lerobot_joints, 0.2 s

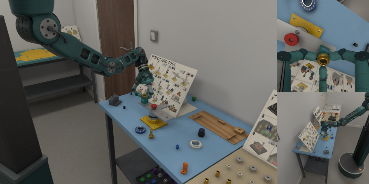R joints 4 47 49 -38 -109 -75, 583 -101 975, 0 0 -100, 46 89 0, 34, tips 0 -26 136, 22 13 137, -21 12 136. Torso joints 789. Base. Camera -353 -639 1529, 76 47 -44, 52 -85 -2
{"j1.pos": 4.2, "j2.pos": 46.9, "j3.pos": 48.6, "j4.pos": -38.5, "j5.pos": -109.2, "j6.pos": -75.3, "grip.pos": 23, "thumb_x.pos": 0.0, "thumb_y.pos": -25.5, "thumb_z.pos": 136.3, "index_x.pos": 22.1, "index_y.pos": 12.8, "index_z.pos": 136.6, "middle_x.pos": -21.4, "middle_y.pos": 12.4, "middle_z.pos": 135.9, "t1.pos": 789.2, "forward.pos": 0.0, "left.pos": 0.0, "turn_left.pos": 0.0}

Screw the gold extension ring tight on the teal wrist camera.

{"j1.pos": 3.6, "j2.pos": 38.9, "j3.pos": 64.5, "j4.pos": -40.4, "j5.pos": -98.7, "j6.pos": -100.7, "grip.pos": 23, "thumb_x.pos": 0.0, "thumb_y.pos": -25.1, "thumb_z.pos": 135.9, "index_x.pos": 22.6, "index_y.pos": 12.5, "index_z.pos": 136.5, "middle_x.pos": -22.1, "middle_y.pos": 12.1, "middle_z.pos": 135.9, "t1.pos": 789.3, "forward.pos": 0.0, "left.pos": 0.0, "turn_left.pos": 0.0}
